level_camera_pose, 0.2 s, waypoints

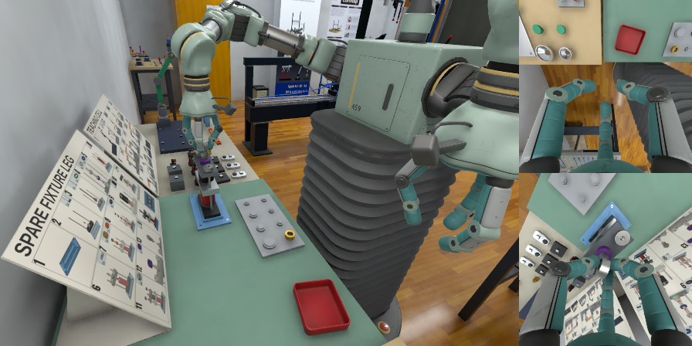R -142 285 607, 0 100 0, -81 0 -59, 13, tips 0 -18 147, 9 8 145, -8 9 145. L 231 203 231, 0 100 1, -79 0 61, 36, tips 0 26 146, 22 -13 147, -22 -13 147. Base. Camera 505, 2 51 86, 100 -4 0
R465571402500600500419500441013t500500500i500500500m500500500 L558551308500600501421500561036t500500500i500500500m500500500 B500500500

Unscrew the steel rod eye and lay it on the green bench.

R464572402500600500403500475033t500491500i512505501m487504501
